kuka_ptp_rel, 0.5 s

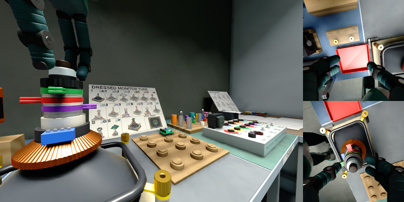R joints 154 33 -87 101 125 -80 90, 341 96 241, 0 0 -100, 99 11 0, 47, tips 0 -33 145, 12 31 147, -12 31 147. L joints 132 112 -78 131 -62 99 -30, 346 333 229, 0 0 -100, 17 -99 0, 53, tips 0 36 145, 12 -34 146, -12 -35 147. Torso joints 365. Base. Head -7 2. Camera 183 -11 196, 99 -12 -4, -12 -99 0

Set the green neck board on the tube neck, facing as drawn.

R: PTP_REL {A1 -9.45, A2 10.20, A3 3.88, A4 0.49, A5 -6.75, A6 -7.53, A7 -32.35}
R: GRIP(18.3)
R: SET_thumb({thumb_x 0.0, thumb_y 9.6, thumb_z -0.9})
R: SET_index({index_x 0.0, index_y -9.4, index_z -0.9})
R: SET_middle({middle_x 0.0, middle_y -8.7, middle_z -0.9})
L: PTP_REL {A1 0.03, A2 0.09, A3 0.03, A4 -0.02, A5 0.03, A6 0.04, A7 -0.09}
L: GRIP(53.7)
